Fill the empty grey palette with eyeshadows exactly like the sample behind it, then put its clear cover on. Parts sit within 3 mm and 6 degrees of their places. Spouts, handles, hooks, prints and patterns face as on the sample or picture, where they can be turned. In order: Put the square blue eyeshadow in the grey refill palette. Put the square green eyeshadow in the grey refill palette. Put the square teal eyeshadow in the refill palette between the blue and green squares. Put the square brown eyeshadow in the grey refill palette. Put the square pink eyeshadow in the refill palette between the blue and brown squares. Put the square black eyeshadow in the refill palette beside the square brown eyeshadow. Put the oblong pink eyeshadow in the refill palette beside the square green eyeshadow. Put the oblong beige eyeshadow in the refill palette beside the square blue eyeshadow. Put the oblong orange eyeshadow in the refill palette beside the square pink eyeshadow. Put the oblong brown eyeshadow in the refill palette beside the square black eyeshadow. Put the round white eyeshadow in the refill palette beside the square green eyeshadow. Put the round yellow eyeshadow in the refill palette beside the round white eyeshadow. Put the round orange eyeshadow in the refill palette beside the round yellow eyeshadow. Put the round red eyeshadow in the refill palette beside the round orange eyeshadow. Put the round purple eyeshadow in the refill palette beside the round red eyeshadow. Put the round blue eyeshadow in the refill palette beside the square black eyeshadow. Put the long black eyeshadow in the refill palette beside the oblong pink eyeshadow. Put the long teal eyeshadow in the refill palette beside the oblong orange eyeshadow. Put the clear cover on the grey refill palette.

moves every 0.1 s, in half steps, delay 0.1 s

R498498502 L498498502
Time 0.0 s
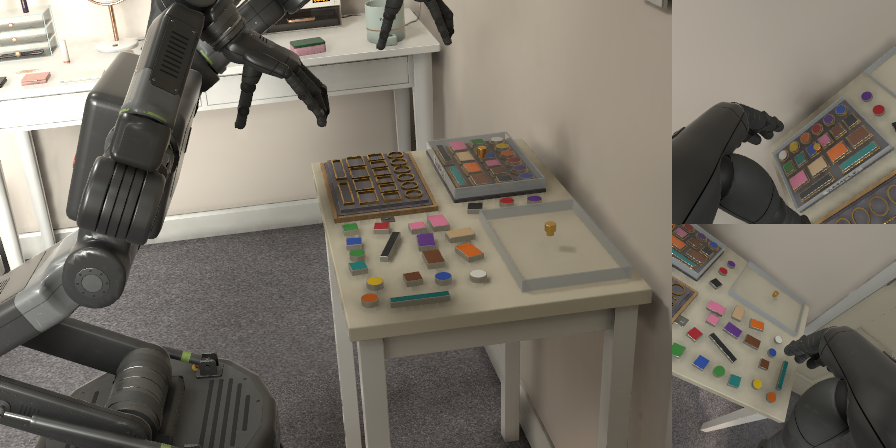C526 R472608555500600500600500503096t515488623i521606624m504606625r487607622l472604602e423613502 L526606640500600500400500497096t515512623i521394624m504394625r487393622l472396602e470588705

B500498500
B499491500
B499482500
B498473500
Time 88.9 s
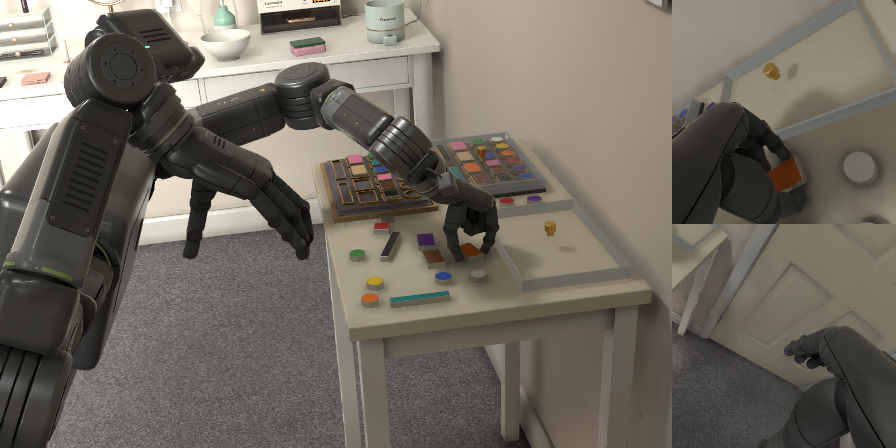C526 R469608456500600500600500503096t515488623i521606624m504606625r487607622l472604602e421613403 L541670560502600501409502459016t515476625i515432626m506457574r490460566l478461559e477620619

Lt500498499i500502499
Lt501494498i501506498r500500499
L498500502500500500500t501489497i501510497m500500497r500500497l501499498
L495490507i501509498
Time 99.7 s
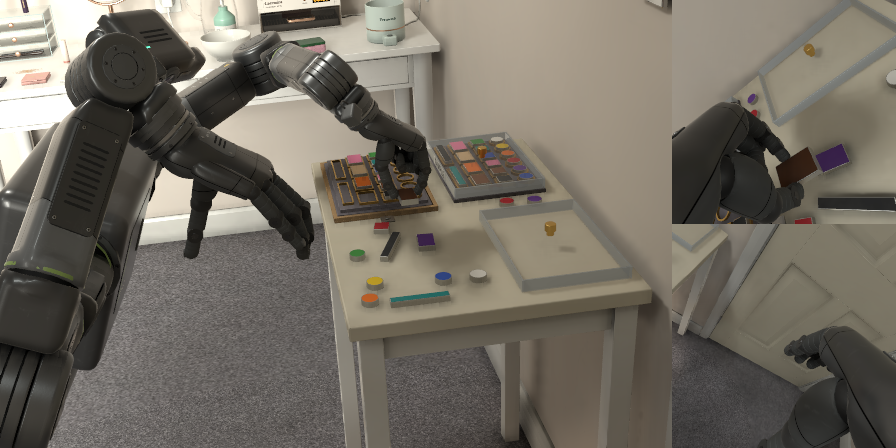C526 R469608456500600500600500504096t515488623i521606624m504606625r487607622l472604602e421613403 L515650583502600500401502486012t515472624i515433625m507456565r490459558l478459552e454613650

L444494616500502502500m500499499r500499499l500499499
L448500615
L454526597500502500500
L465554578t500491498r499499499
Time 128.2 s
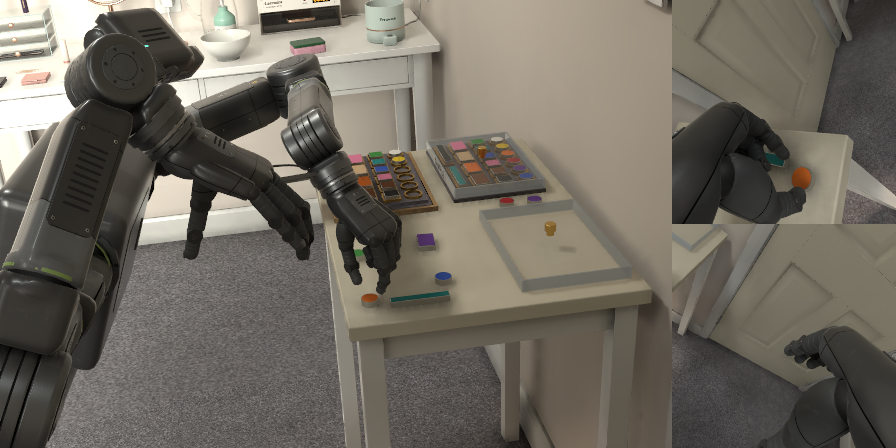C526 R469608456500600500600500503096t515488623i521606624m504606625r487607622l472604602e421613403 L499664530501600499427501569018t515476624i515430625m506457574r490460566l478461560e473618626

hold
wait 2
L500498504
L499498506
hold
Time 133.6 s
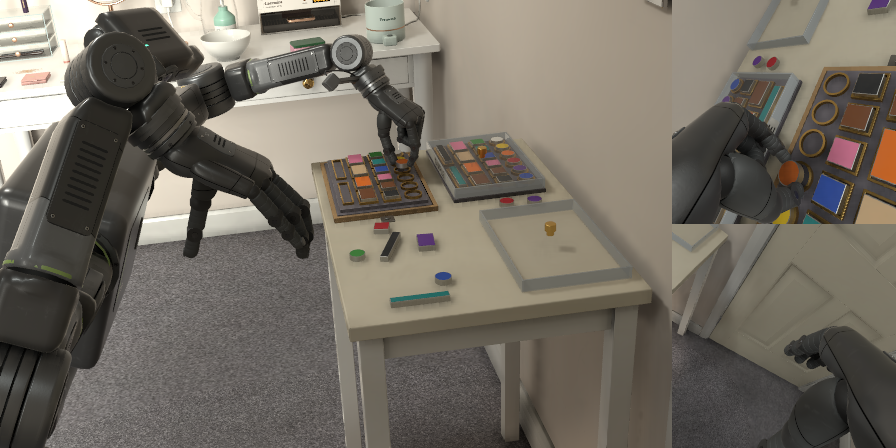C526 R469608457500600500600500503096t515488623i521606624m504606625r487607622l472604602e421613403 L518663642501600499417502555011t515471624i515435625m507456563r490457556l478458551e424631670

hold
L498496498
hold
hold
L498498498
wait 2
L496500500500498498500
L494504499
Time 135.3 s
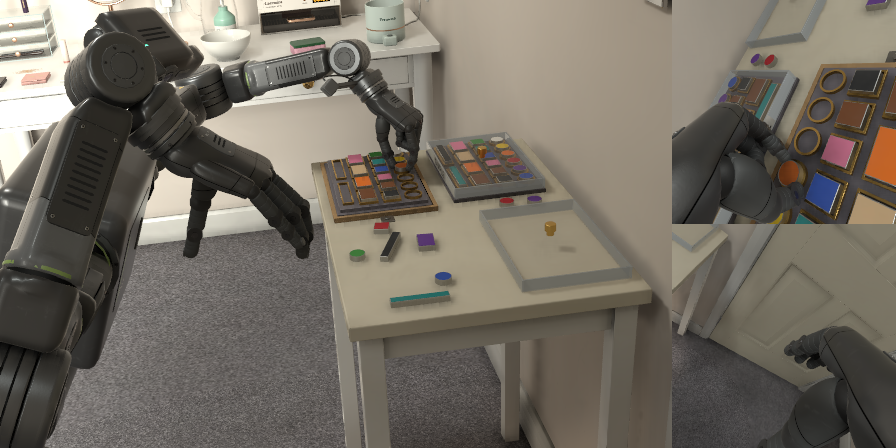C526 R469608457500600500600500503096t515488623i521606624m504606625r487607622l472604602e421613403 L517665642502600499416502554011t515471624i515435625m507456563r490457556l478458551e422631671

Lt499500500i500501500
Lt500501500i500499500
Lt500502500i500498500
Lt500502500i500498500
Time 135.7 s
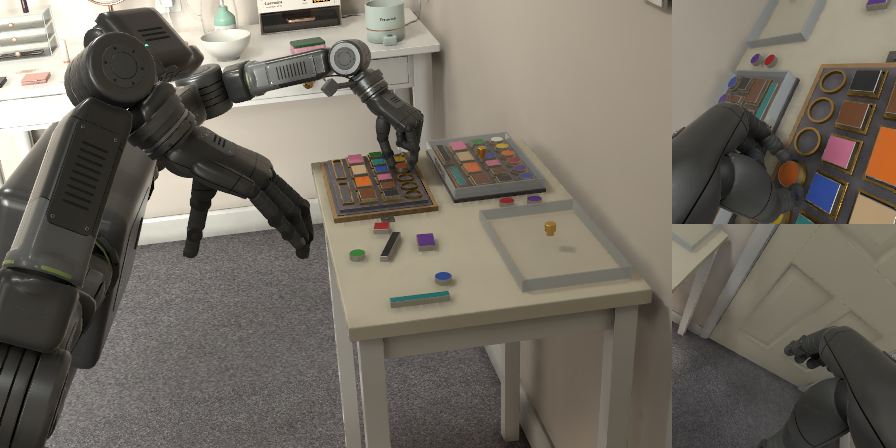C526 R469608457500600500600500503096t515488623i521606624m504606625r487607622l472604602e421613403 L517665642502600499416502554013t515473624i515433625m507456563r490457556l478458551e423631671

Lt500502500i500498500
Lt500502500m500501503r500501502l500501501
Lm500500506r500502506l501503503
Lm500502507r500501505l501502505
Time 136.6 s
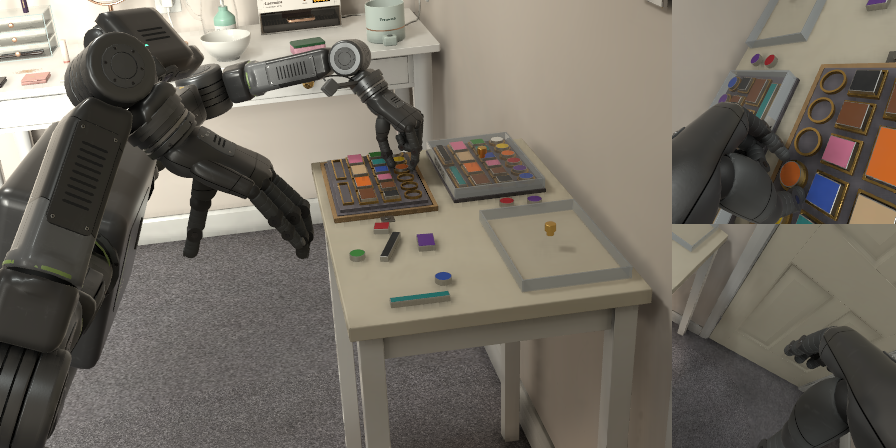C526 R469608457500600500600500503096t515488623i521606624m504606625r487607622l472604602e421613403 L517665642502600499416502554016t514475624i515431625m507457571r490459562l479461557e423631671

L498490500
L500482498
L509474491m499500501r500500501
L520470480m499500502r500500502l500500501
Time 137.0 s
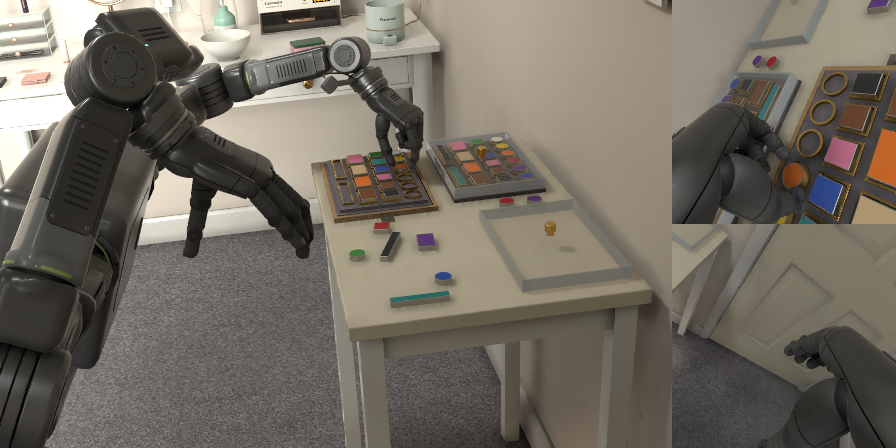C526 R469608457500600500600500503096t515488623i521606624m504606625r487607622l472604602e421613403 L518663641502600499416503554016t514475624i515431625m507457572r490459564l478461558e423631671

L545476461500498500500e550482482
L567486443500496500500
L580494433m500499501
L585498429500496500500
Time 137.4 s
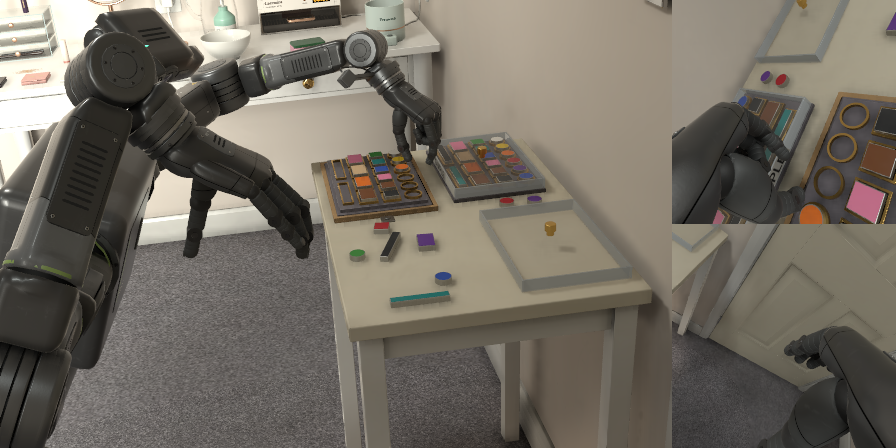C526 R469608457500600500600500503096t515488623i521606624m504606625r487607622l472604602e421613403 L527659633502600499415502553016t514475624i515431625m506457573r490459566l478461559e432628668

L585498429500494500500
L585498427
L585498427500494498500
L585500429e583488427
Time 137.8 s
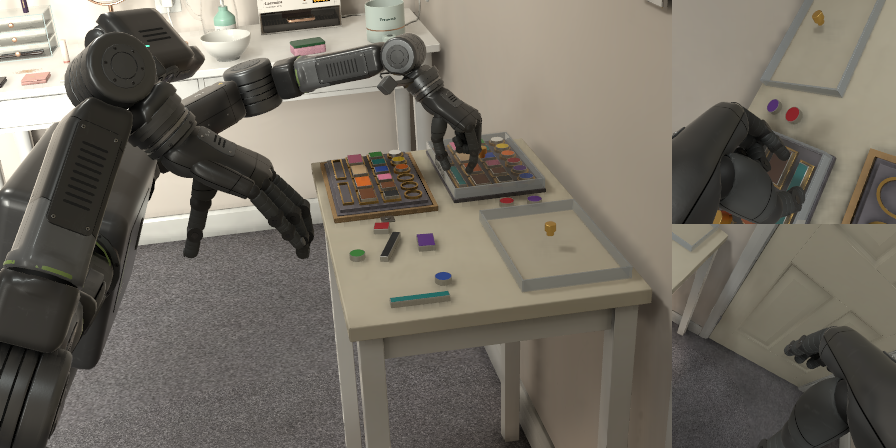C526 R469608456500600500600500503096t515488623i521606624m504606625r487607622l472604602e421613403 L544659620501600499414502551017t514475624i515431625m506456574r490459566l478461559e449627658

L582504433500496498500
L574508438502496498500
L552520456
L529528477
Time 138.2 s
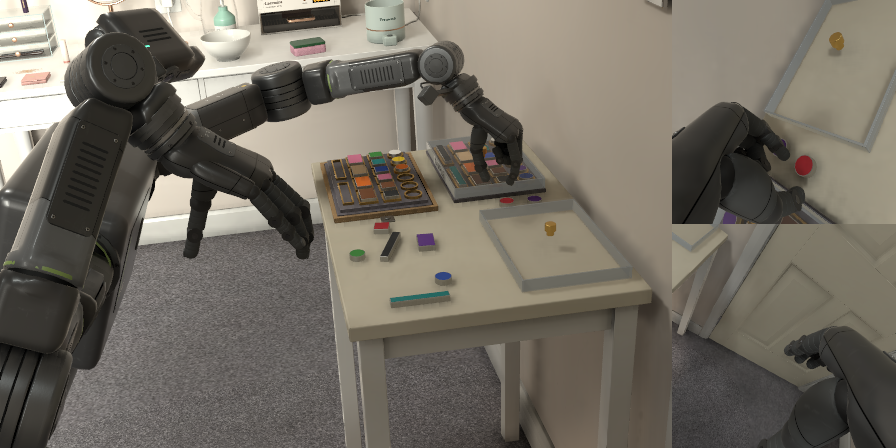C526 R469608456500600500600500503096t515488623i521606624m504606625r487607622l472604602e421613403 L560661607501600499412502548017t514475624i515431625m506456574r490459566l478461559e463625644

L509522495
hold
hold
hold
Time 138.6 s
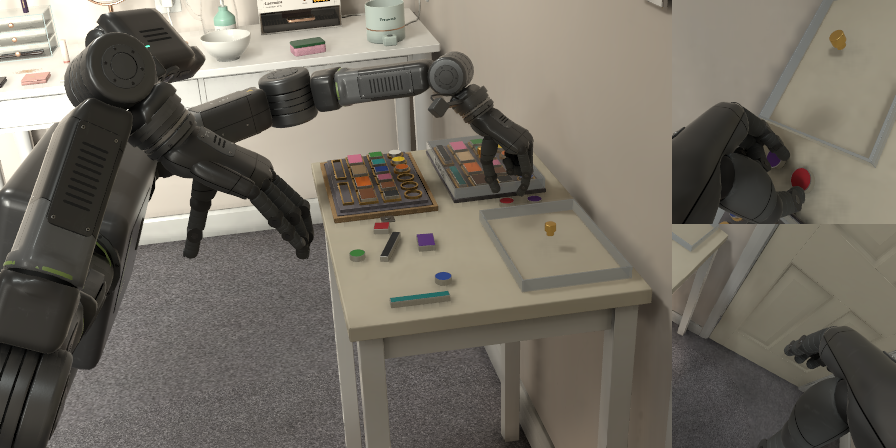C526 R469608456500600500600500503096t515488623i521606624m504606625r487607622l472604602e421613403 L562665605502600499412502548017t514475624i515431625m506456574r490459566l478461559e466627640

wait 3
L498498502
hold
hold
L496510504498498500500
L494522503
L494528503
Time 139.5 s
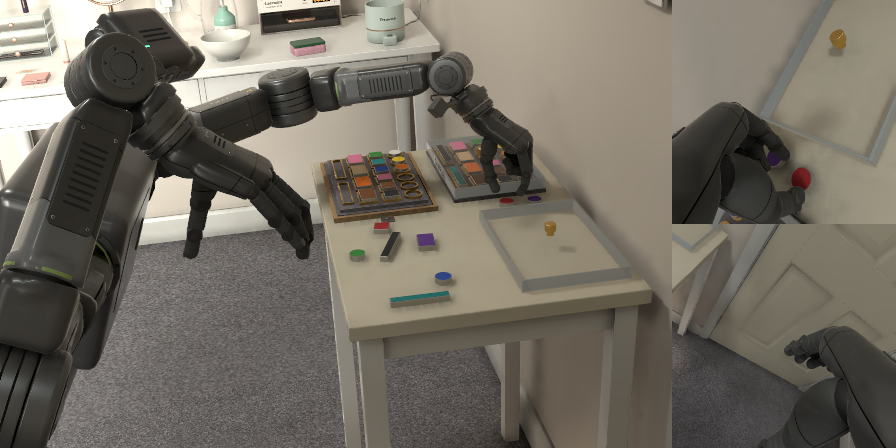C526 R469608456500600500600500503096t515488623i521606624m504606625r487607622l472604602e421613403 L562665605502600499412502548017t514475624i515431625m506456574r490459566l478461559e466627640

L496524502
L498514500
hold
L498500500t501501500
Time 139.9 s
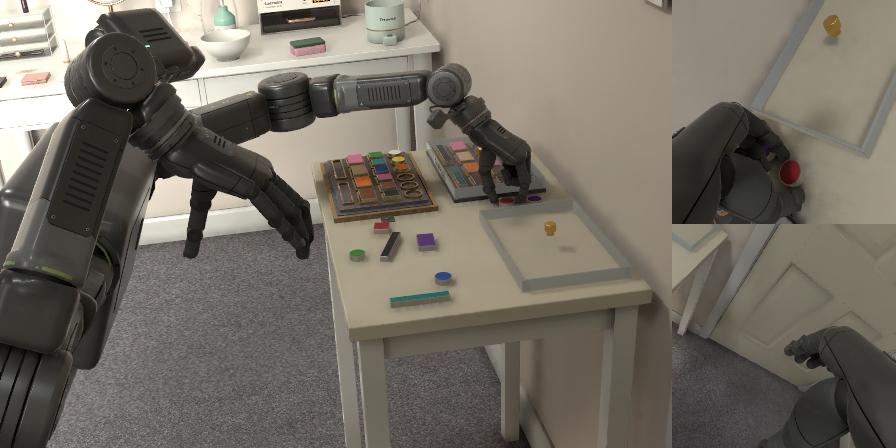C526 R469608456500600500600500503096t515488623i521606624m504606625r487607622l472604602e421613403 L561670606502600499412503547017t514475624i515431625m506456574r490459566l478461559e465630641

L498500502500500502500
hold
hold
hold
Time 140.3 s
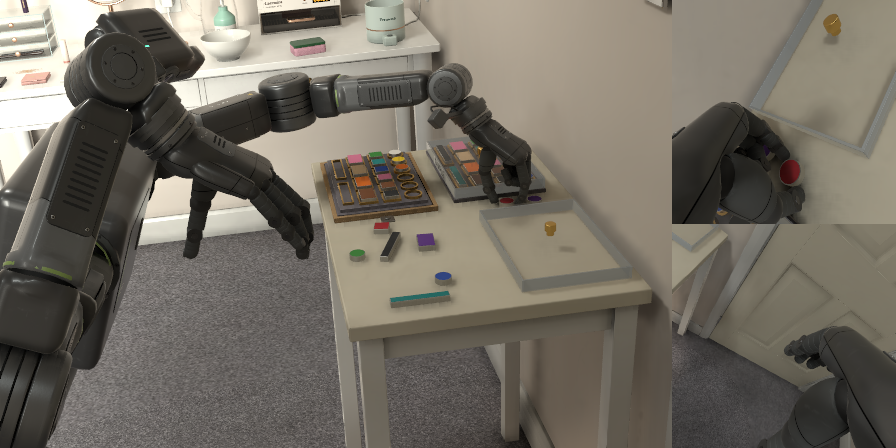C526 R469608456500600500600500503096t515488623i521606624m504606625r487607622l472604602e421613403 L561670606501600499412502547017t515475624i515431625m506456574r490459566l478461559e466630641

Lt501496500i500505500
hold
Lt500496500i500505500
Lt500496500i500505500
Lt500497499i500504499l501500500
Lt501493498i501507498m500500497r500500498l501500498
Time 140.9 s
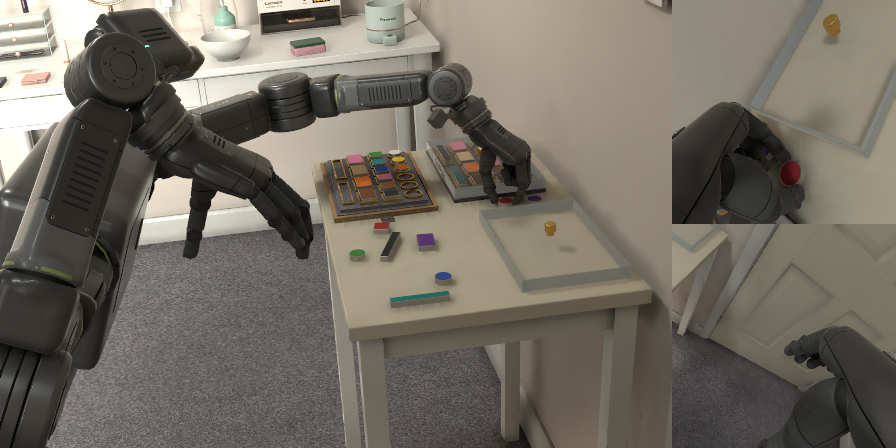C526 R469608456500600500600500503096t515488623i521606624m504606625r487607622l472604602e421613403 L561670606501600499412502547013t515473624i515435626m506456574r490459566l478461559e466630641

L498490500t501491498i501508498r500500497
L498470500t501490498i501508498m500500497l501500497
L487448509500502498500m500500497r500500497e491474507
L465434522500504498500m500500497r500500497l501500498
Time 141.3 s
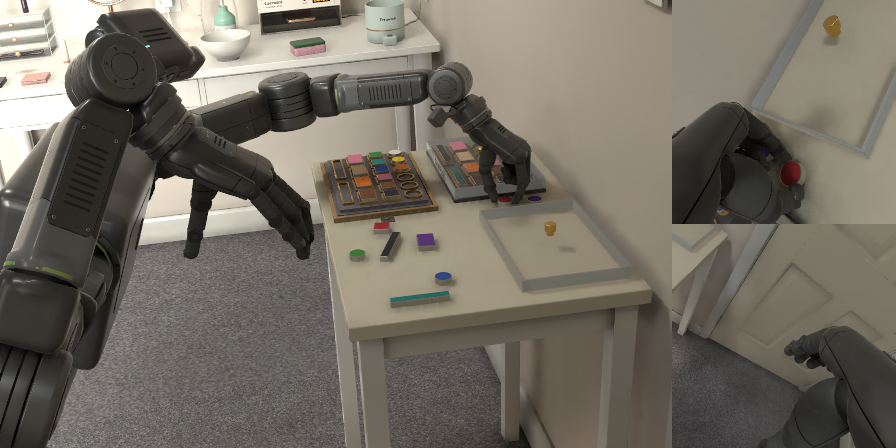C526 R469608456500600500600500503096t515488623i521606624m504606625r487607622l472604602e421613403 L561669606501600499412501547011t515472624i515436626m506456571r490459563l479461557e466629641

L437446539t501493499i501507498m500500497l500500498
L418470551500504500500t500496499i500504499m500500497r499500497l500500498
L409490558500504500500r499499498l500499499
L406498560498506500500t501494499i501505499
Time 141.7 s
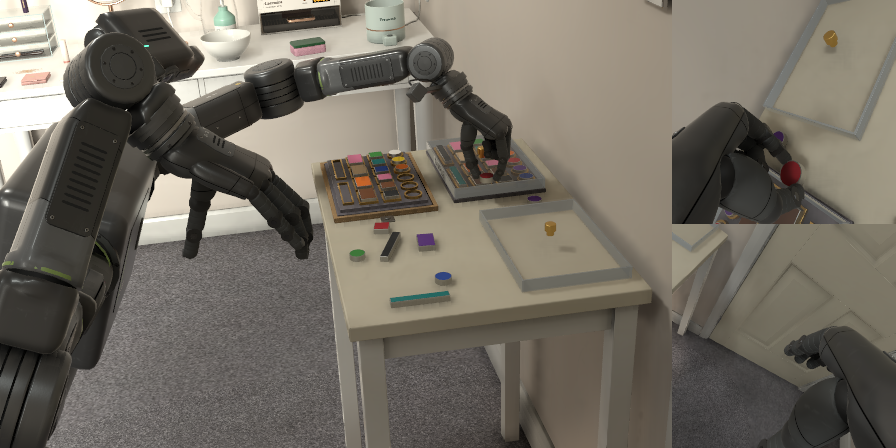C526 R469608456500600500600500503096t515488623i521606624m504606625r487607622l472604602e421613403 L552659612502600499413502549012t515473624i515436625m506456568r490460560l479461554e458625650

L406498560498506502500l500499500e416508563
L404498559500506502500t501492498i501507498m500500499r500499499l500499499e415508556
L407498556500506502500i501508498e416508549
L411502554500506500500t501491498i501509498m500499498r500499498l500499498e414510542
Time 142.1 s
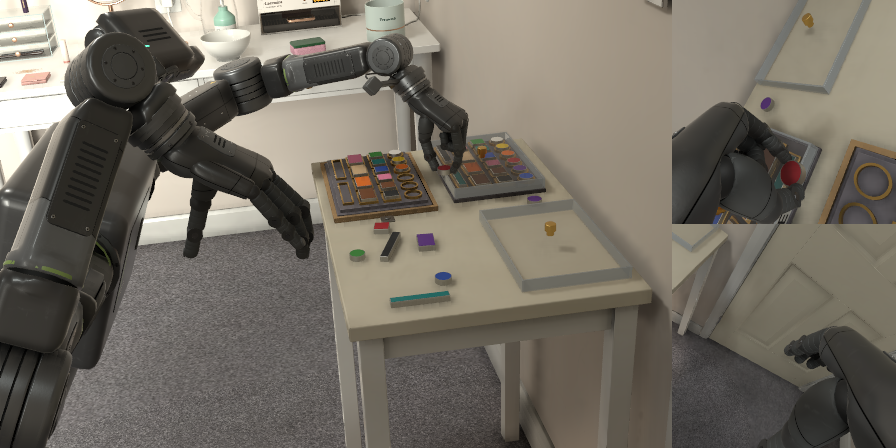C526 R469608456500600500600500503096t515488623i521606624m504606625r487607622l472604602e421613403 L534659623502600499415503552012t515472624i515436626m506456566r490459559l479459553e441627663

L428508544500504500500m500499498r500499498e432510530
L452518531m500499498r500499498
L474524515t500494499i501506498m500500499
Lt500496499i500504498m500501501r500500501l501501501
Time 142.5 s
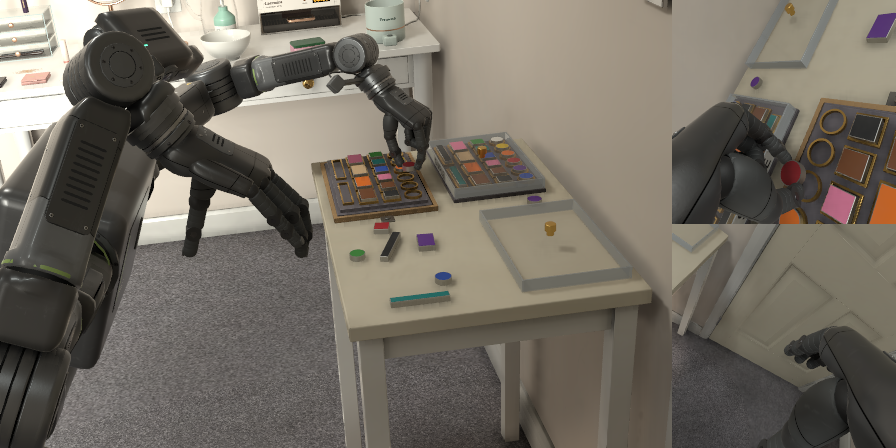C526 R469608457500600500600500504096t515488623i521606624m504606625r487607622l472604602e421613403 L520661632503600499416503555012t515472624i515436626m506455564r490457557l478458552e427629669

Li500504499m500501503r500501502l501501502
Lr500501503
Lm500500503l500500502
hold
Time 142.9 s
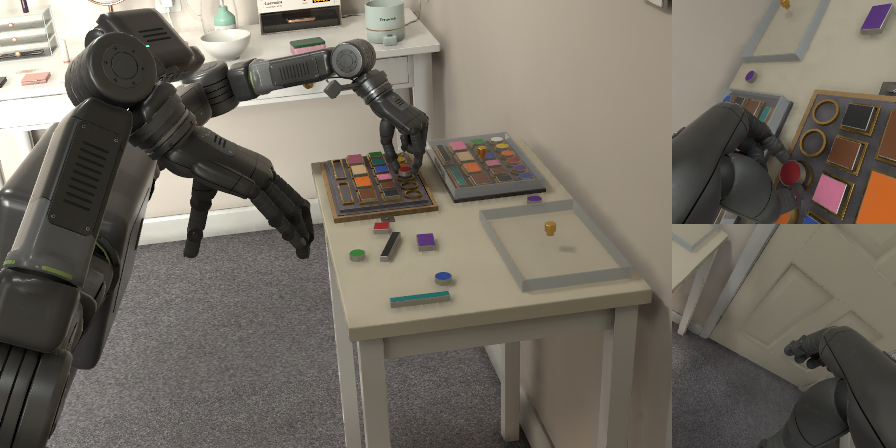C526 R469608456500600500600500503096t515488623i521606624m504606625r487607622l472604602e421613403 L519663632502600499416502555012t515472624i515435626m506456566r490458559l479459553e426630670

hold
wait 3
L498500498
L496504498
L496508498
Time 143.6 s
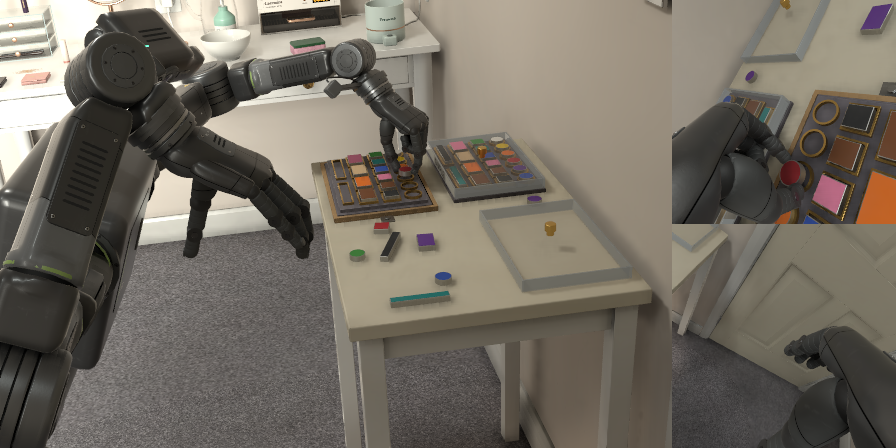C526 R469608457500600500600500503096t515488623i521606624m504606625r487607622l472604602e421613403 L519663632502600499416502555012t515472624i515435626m506456568r490458560l478459554e426630670

L498508500
hold
hold
hold
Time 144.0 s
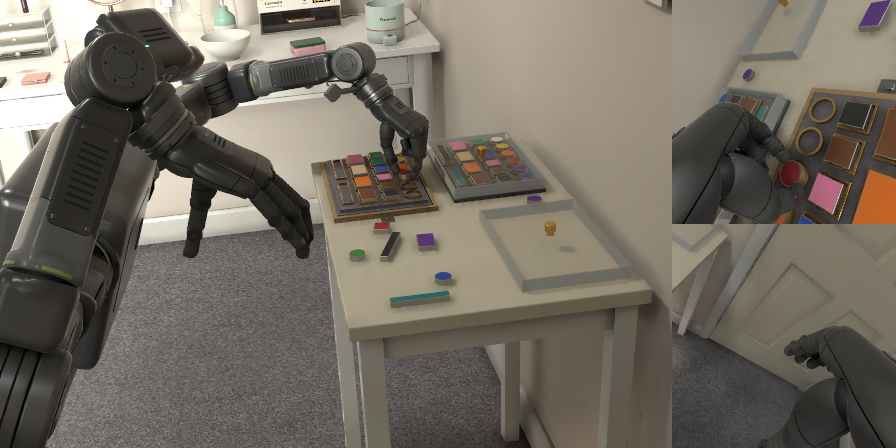C526 R469608457500600500600500503096t515488623i521606624m504606625r487607622l472604602e421613403 L519664632502600499416502555012t515472624i515435626m506456568r490458560l478459554e426630670

Lt500497500i501504499
Lt500499500i500501500
Lt500501500i500499500
L498498500
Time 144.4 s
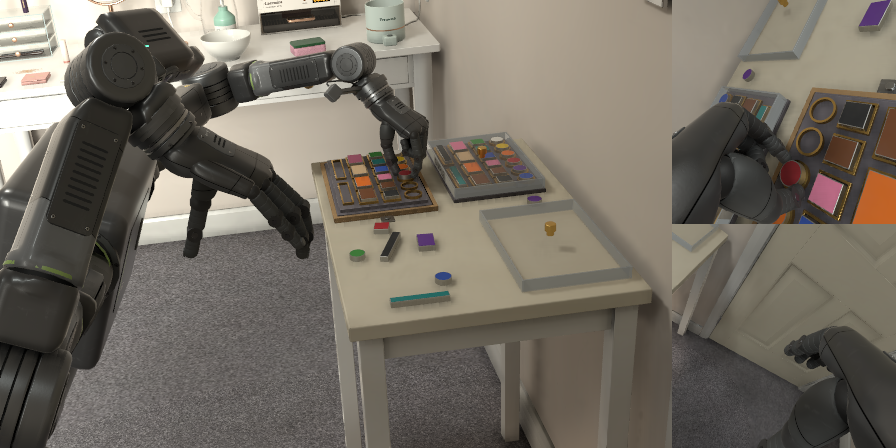C526 R469608456500600500600500503096t515488623i521606624m504606625r487607622l472604602e421613403 L519664632502600499416502555013t515473625i515435626m506456568r490458560l478459554e426630670

Lt500502500i500498500
Lt500503500i500497500
Li500497500
Lt500501500i500497500m500500502r500500502l500500502
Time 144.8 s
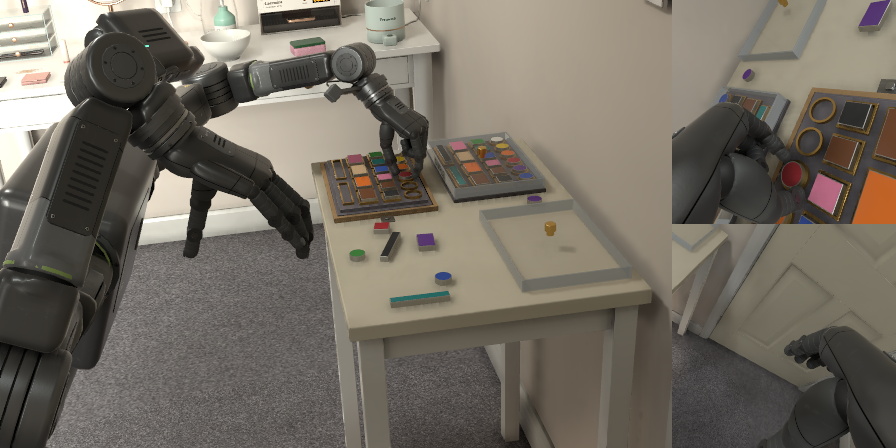C526 R469608456500600500600500503096t515488623i521606624m504606625r487607622l472604602e421613403 L519664632502600499416502555017t515476624i515431626m506456568r490458560l478459554e426630670

Li500499500r500501504
Lm500500502r500501505
Lm500500502r500501503l500500502
Lm500500502r500500502
Lm500500502r500500501
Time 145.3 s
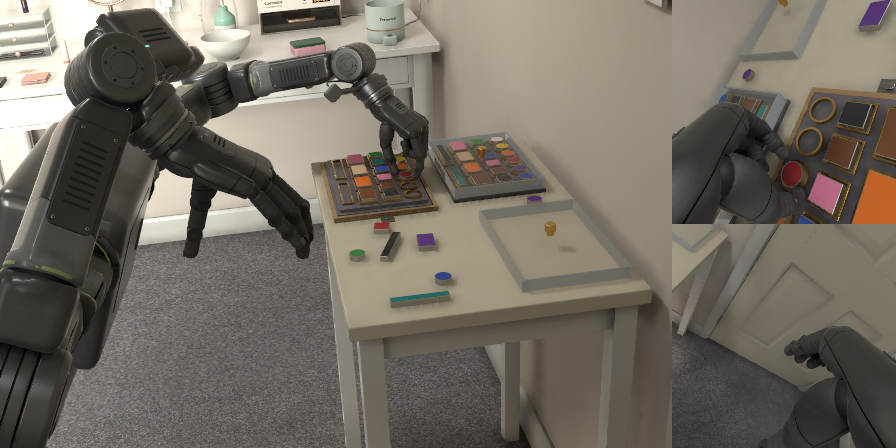C526 R469608456500600500600500503096t515488623i521606624m504606625r487607622l472604602e421613403 L519664632502600499416502555018t515476624i515430626m506456570r490460565l478459557e426630670

Lm500500502
Lm500500502l500501501
Lm500500502
L498494500
L498488500l501500501
L504478496
L517470490l501501501
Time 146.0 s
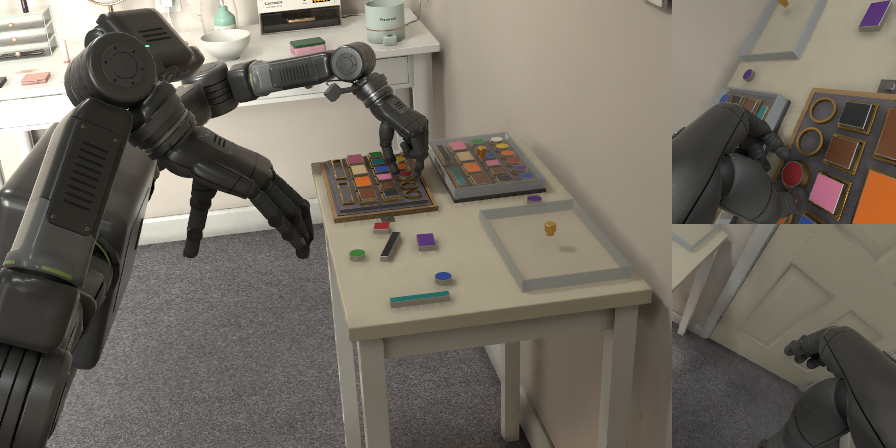C526 R469608457500600500600500503096t515488623i521606624m504606625r487607622l472604602e421613403 L519664632502600499416502555018t515476624i515430626m506456574r490459566l478460559e426630670

L543470477
L573480464500498500500
L592492454500496500500
L603498450500494500500e597482443
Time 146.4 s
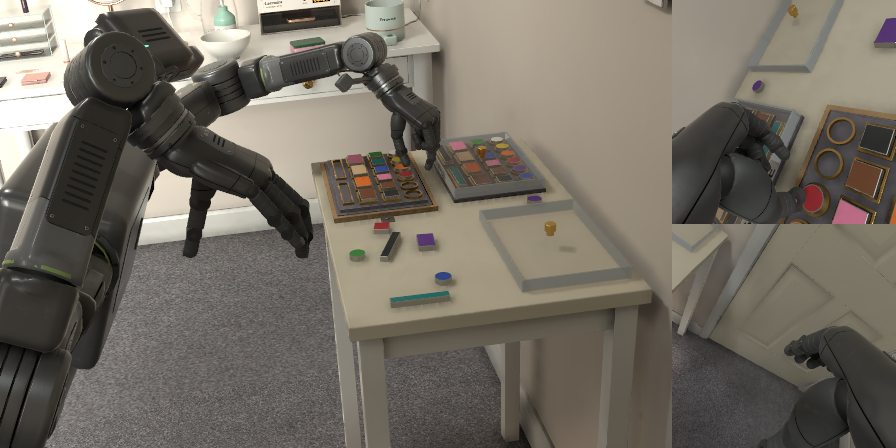C526 R469608457500600500600500503096t515488623i521606624m504606625r487607622l472604602e421613403 L526659629502600499416502554018t515476624i515430626m506456574r490460566l479461560e434628666

L605498448
L605496448502494498500
L605500448
L607500448500494498500
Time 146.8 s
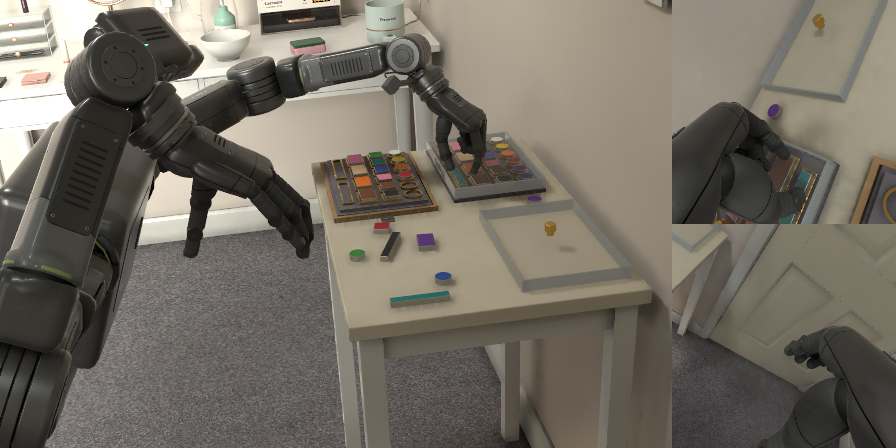C526 R469608456500600500600500503096t515488623i521606624m504606625r487607622l472604602e421613403 L546659619501600499414502552018t515476624i515430626m506456574r490460566l479461560e453626654

L602500452500494498500
L594504455
L579510463500496498500
L553522474
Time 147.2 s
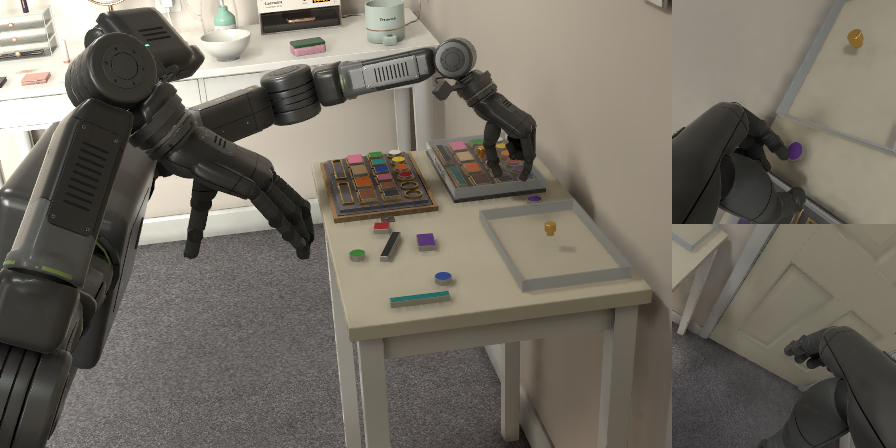C526 R469608456500600500600500503096t515488623i521606624m504606625r487607622l472604602e421613403 L566660609501600499413501549018t515476624i515430626m506456574r490460566l479461560e470625634

L530530487
hold
L502506502
hold
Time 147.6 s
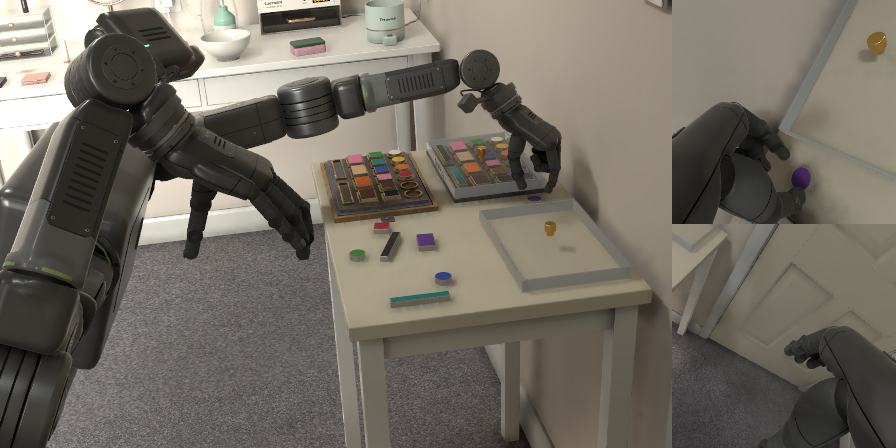C526 R469608456500600500600500503096t515488623i521606624m504606625r487607622l472604602e421613403 L574665605501600499412502548018t515476624i515430626m506456574r490460566l479461560e476626621

hold
L496500500
hold
L496502502
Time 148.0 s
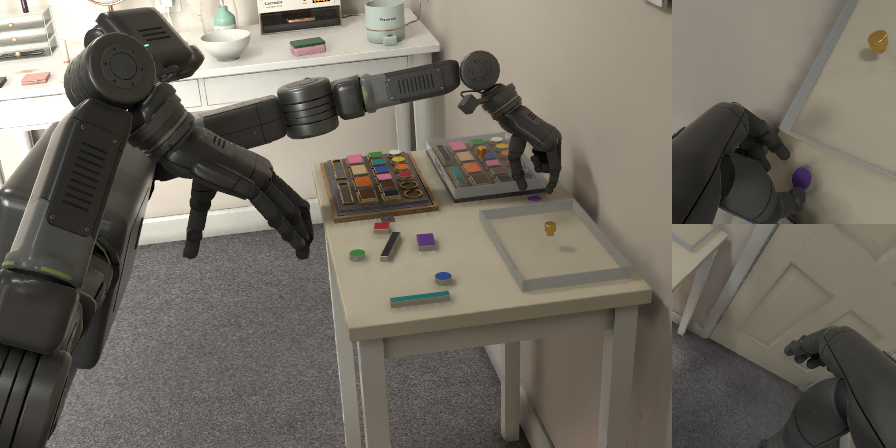C526 R469608456500600500600500503096t515488623i521606624m504606625r487607622l472604602e421613403 L574665606502600499412502548018t515476624i515430626m506456574r490460566l479461560e476626621

L496512502
L494524499
L494528499
L494522501
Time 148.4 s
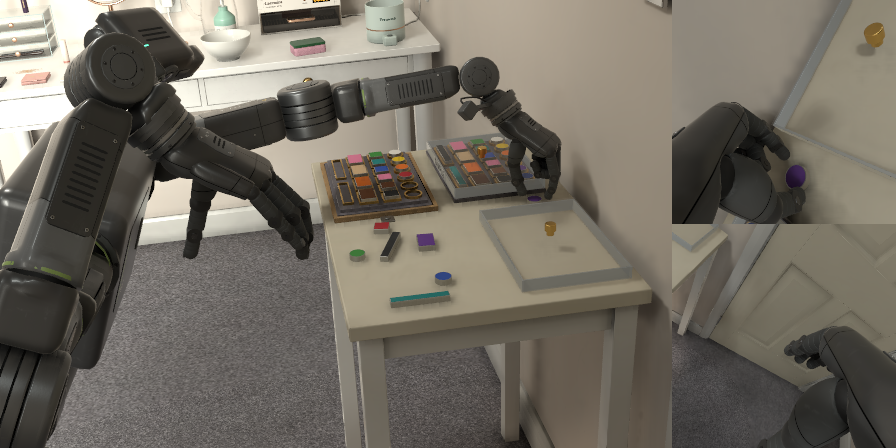C526 R469608456500600500600500503096t515488623i521606624m504606625r487607622l472604602e421613403 L574668605502600499412502548018t515476624i515430626m506456574r490460566l479461560e476628622

hold
hold
hold
Lt501499500i500503499
Lt501495500i500507499
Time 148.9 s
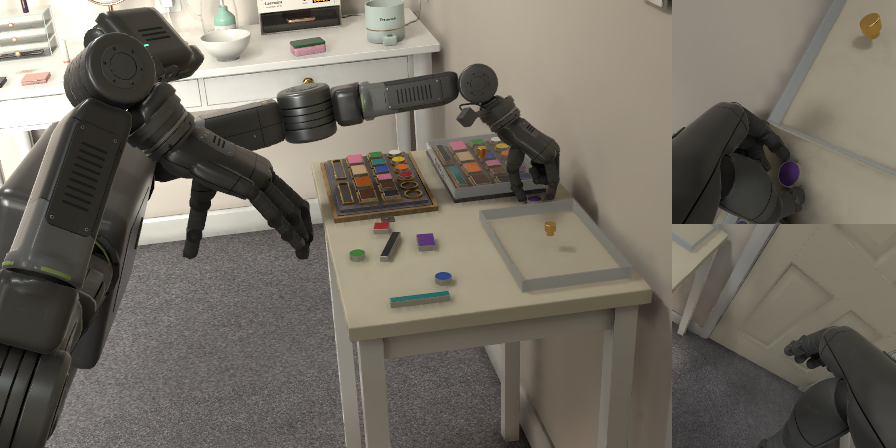C526 R469608456500600500600500503096t515488623i521606624m504606625r487607622l472604602e421613403 L573670605502600499412502548017t514476624i515430626m506456574r490460566l479461560e476630624

Li500506500
L498500500
Lt500499500i500501500
Lt501494498i501505498m500500499r500500499l500500499
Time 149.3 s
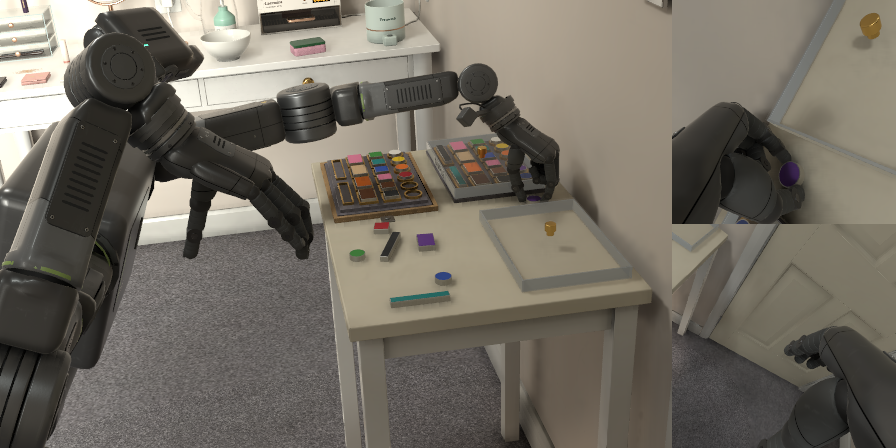C526 R469608456500600500600500503096t515488623i521606624m504606625r487607622l472604602e421613403 L573670606502600499412502548013t515474625i515435626m506456574r490460566l479461560e476630624

Lt501491497i501508497m500500497r500500497l500500497
L496486502500500498500i501507498l501500497
L494462501t501491498m500500497r500500497
L475444509500502498500m500500497r500500497l501499497e482470534
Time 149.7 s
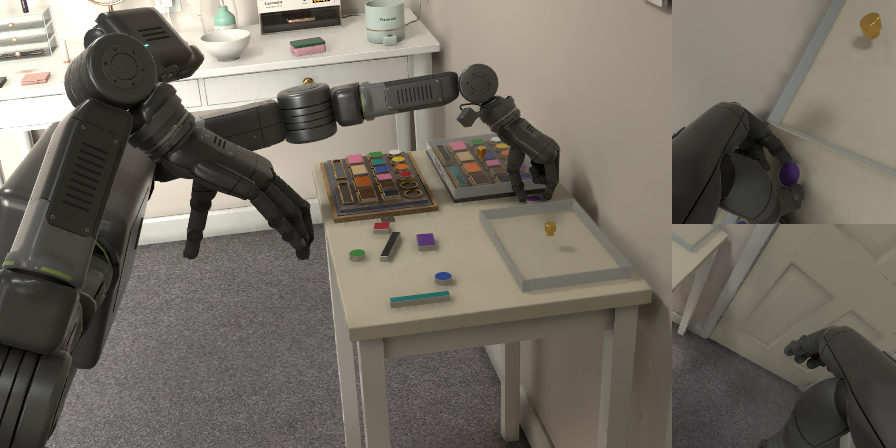C526 R469608456500600500600500503096t515488623i521606624m504606625r487607622l472604602e421613403 L573670605502600499412502548011t515473624i515436625m507456571r490460563l479461557e476630624

L446442518i501508498m500500497
L414458528500504500500m500500497r500500497l500500498
L396478532m500500497r500500497l500500498
L387494535500506502500
